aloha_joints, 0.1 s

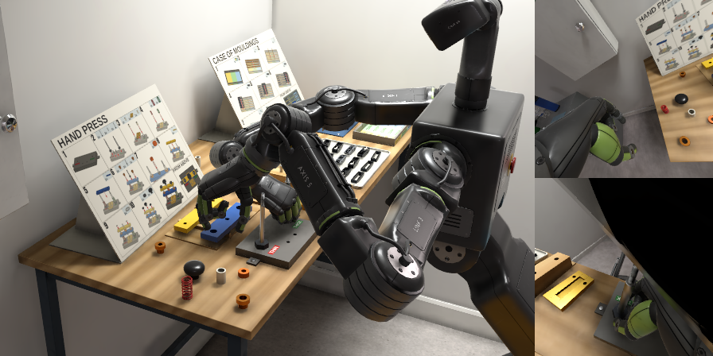R joints 86 -13 -105 48 119 -114 -109, 399 16 38, 0 -43 -90, -100 0 0, 14, tips 15 26 124, 15 66 126, 6 44 74, -10 40 66, -22 39 59. L joints 122 98 -89 130 79 -94 49, 342 420 231, 0 -1 -100, -94 -34 0, 26, tips 15 -18 124, 15 -75 125, 6 -43 74, -10 -40 66, -22 -39 60. Torso joints 341. Base. Camera -176 1340 828, 39 -81 -43, -90 -44 2
[2.123, 1.705, -1.551, 2.268, 1.379, -1.638, 0.849, 0.27, 0.015, -0.018, 0.124, 0.015, -0.075, 0.125, 0.006, -0.043, 0.074, -0.010, -0.040, 0.066, -0.022, -0.039, 0.060, 1.498, -0.228, -1.826, 0.830, 2.078, -1.998, -1.897, 0.14, 0.015, 0.026, 0.124, 0.015, 0.066, 0.126, 0.006, 0.044, 0.074, -0.010, 0.040, 0.066, -0.022, 0.039, 0.059, 0.341, 0.000, 0.000, 0.000]

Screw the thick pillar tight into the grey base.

[2.124, 1.703, -1.551, 2.269, 1.379, -1.640, 0.851, 0.27, 0.015, -0.018, 0.125, 0.015, -0.076, 0.125, 0.006, -0.043, 0.075, -0.010, -0.040, 0.066, -0.022, -0.039, 0.060, 1.470, -0.120, -1.743, 0.840, 2.161, -1.892, -1.616, 0.00, 0.015, 0.029, 0.124, 0.016, 0.058, 0.124, 0.006, 0.044, 0.074, -0.010, 0.040, 0.066, -0.021, 0.039, 0.059, 0.341, 0.000, 0.000, 0.000]
